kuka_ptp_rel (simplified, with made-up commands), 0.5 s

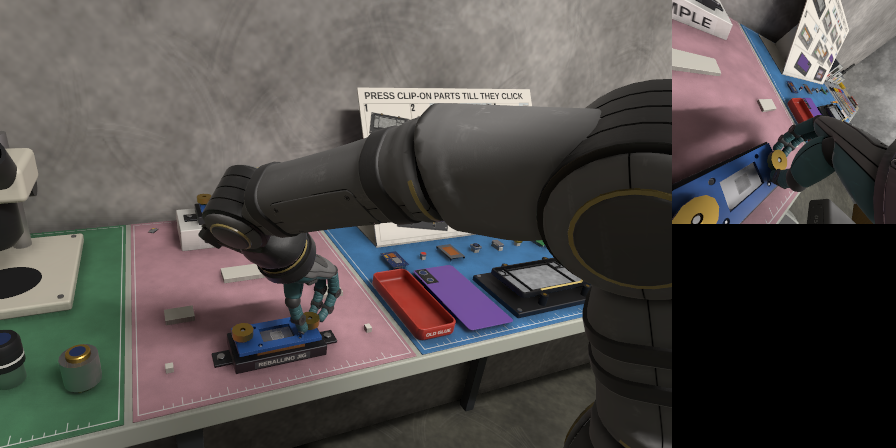R joints 112 -20 120 107 -20 72 109, 428 -2 41, 0 0 -100, -5 -100 0, 20, tips 6 23 104, 21 55 105, 7 57 105. Torso joints 335. Base. Camera 107 358 407, 57 -70 -43, -75 -65 7

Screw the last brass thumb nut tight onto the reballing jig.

GRIP(38.0)
SET_thumb({thumb_x 4.5, thumb_y -9.7, thumb_z 0.2})
SET_index({index_x -0.7, index_y 9.8, index_z 0.3})
SET_middle({middle_x -1.5, middle_y 6.0, middle_z 0.1})
